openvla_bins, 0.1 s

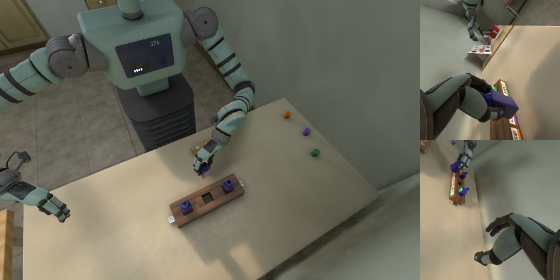R -392 188 496, 14 81 57, 94 7 -34, 45, tips 13 10 104, 20 68 105, 5 68 105. L -20 97 673, -6 78 62, 72 -39 57, 28, tips 14 -18 104, 19 -58 105, 5 -59 105. Base. Camera 724, 1 -55 -83

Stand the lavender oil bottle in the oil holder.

128 128 128 128 128 128 145 128 128 128 128 128 128 128 128 128 129 134 124 126 110 104 43 128 128 128 128 128 128 128 128 128 128 128 128
